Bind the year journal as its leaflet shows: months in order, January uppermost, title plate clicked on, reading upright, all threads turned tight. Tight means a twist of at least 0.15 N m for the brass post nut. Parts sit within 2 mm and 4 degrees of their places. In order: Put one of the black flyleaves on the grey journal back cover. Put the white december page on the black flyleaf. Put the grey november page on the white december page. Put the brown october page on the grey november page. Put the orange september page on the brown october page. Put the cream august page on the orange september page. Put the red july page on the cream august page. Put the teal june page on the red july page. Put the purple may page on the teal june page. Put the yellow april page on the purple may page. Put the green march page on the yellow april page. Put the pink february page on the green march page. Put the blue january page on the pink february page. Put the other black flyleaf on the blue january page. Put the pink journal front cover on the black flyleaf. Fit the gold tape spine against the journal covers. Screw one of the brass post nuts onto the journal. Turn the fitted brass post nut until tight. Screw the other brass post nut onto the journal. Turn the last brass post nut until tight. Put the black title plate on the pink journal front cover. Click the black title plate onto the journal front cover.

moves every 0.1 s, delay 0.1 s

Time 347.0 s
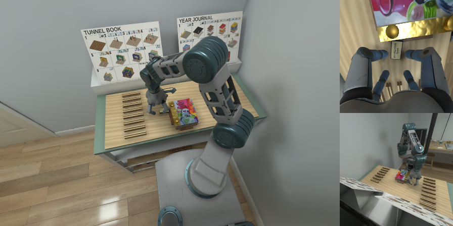C557 R485667368507600499435504424066t500458657i542500657m500543657r458500657e524558332 E490558

hold
Rm500506500r494500500
Rm500508501r492500501
Rm500508501r492500501
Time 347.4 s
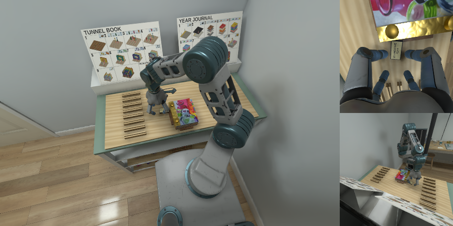C557 R485667368507600500435504424069t500458657i542500657m500547657r454500657e525558332 E490558

Rm500508501r492500501
Rm500508500r492500500
Rm500508500r492500500
Rm500508500r492500500
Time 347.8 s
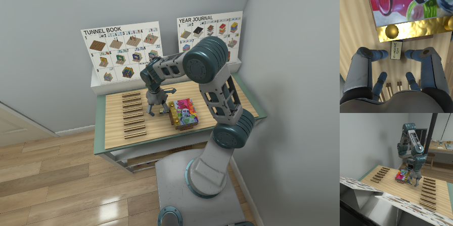C557 R485667368507600500435504424078t500458657i542500657m500555658r445500658e525558332 E490558

Rm500508500r492500500
Rm500508500r492500500
Rm500508500r492500500
Rm500508499r492500499
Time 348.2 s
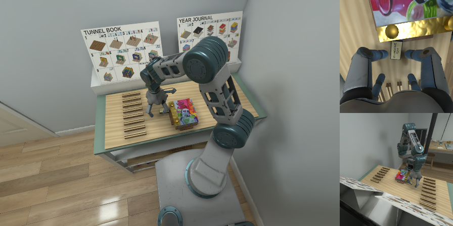C557 R485667368507600500435504424087t500458657i542500657m500564658r436500658e525558332 E490558

Rm500508499r492500499
R501501500m500508499r492500499
R502504500500500501500m500508499r492500499
R503507501501500503500m500508499r492500499
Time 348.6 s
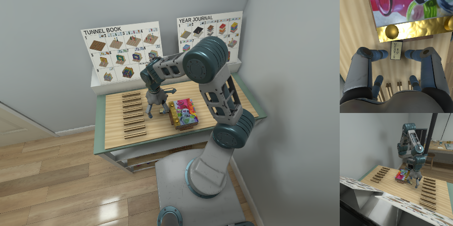C557 R485668368506600500435504424096t500458657i542500657m500573657r427500657e525558332 E490558

R503509501501499503500m500508498r492500498
R502510500500499503500m500508498r492500498
R501509500m500508498r492500498
R502507501
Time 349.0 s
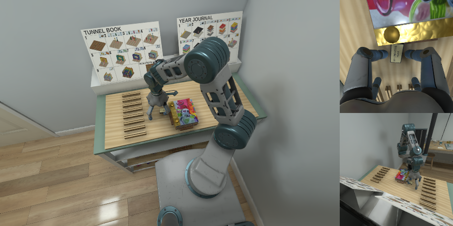C557 R486672368502600500436502423105t500458657i542500657m500582655r418500655e526559333 E490558

R501505500m500504499r496500499
R500503500m500503500r497500500e501505500
Rm500503500r497500500
hold
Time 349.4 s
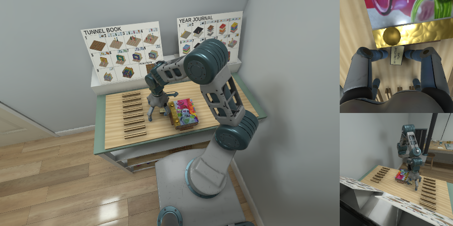C557 R486674368502600500436502423110t500458657i542500657m500587655r414500655e526561333 E490558

Rm500503500r497500500
Rm500503500r497500500
Rt500506501i497500501m500503500r497500500
Rt500504502m500503499r497500499
Rt500504502m500504499r497500499
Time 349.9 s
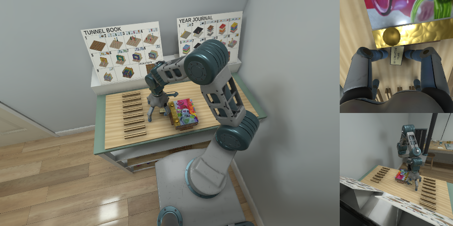C557 R486674368502600500436502423111t500460658i541500658m500591655r410500655e526561333 E490558

Rt500506500i497500501r497500499
Rt500508500i497500501
Rt500509499i497500501m500503500r498500500
Rt500508499i496500501r498500500
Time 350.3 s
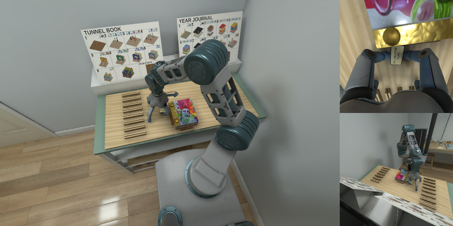C557 R486674368502600500436502423107t500468659i538500659m500594654r407500654e526561333 E490558

Rt500510498i496500500m500503499r498500500
Rt500510497i495500500m500504499r497500500
Rt500511496i494500499r497500499
Rt500511495m500503499r497500499
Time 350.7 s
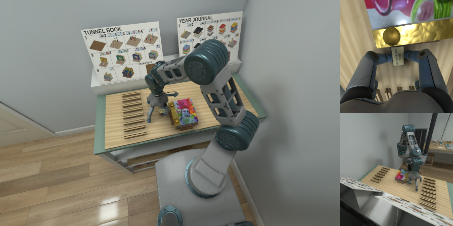C557 R486673368502600500436502423104t500475658i540500661m500598653r404500654e526561333 E490558

Rm500503499r496500499
R500501500t500506497m500504498
hold
R500499500
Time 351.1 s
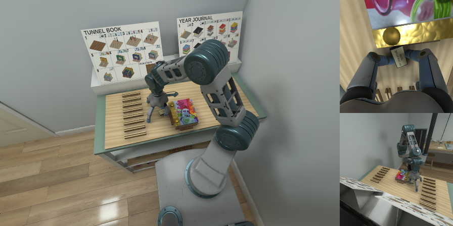C557 R486673368502600500436502423101t500481655i542500661m500602652r400500652e526561333 E490558

R500497500
R499495500
R498493499
R498490499
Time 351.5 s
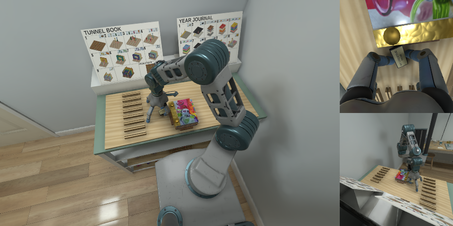C557 R486672368502600500436502423102t500482655i542500661m500603651r399500652e526560333 E490558

R498488499
R499492500
hold
hold
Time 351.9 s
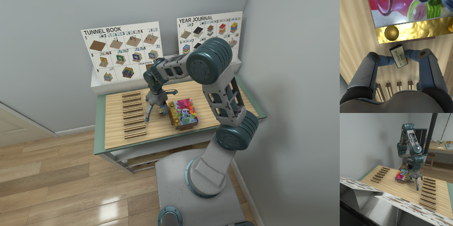C557 R485668368502600500436502423102t500482655i542500661m500603651r399500652e527558332 E490558

hold
R500496500
R500492500
R501488500498502501500
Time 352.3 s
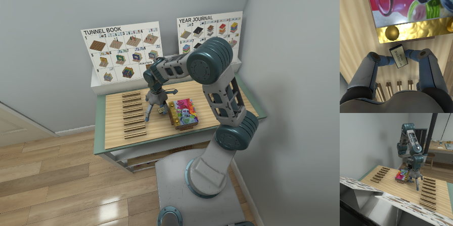C557 R485667368502600500436502423102t500482655i542500661m500603651r399500652e528558331 E490558

R503486499496505502500
R508481500494507503500
R513478500493507503500
R519482501493507504500
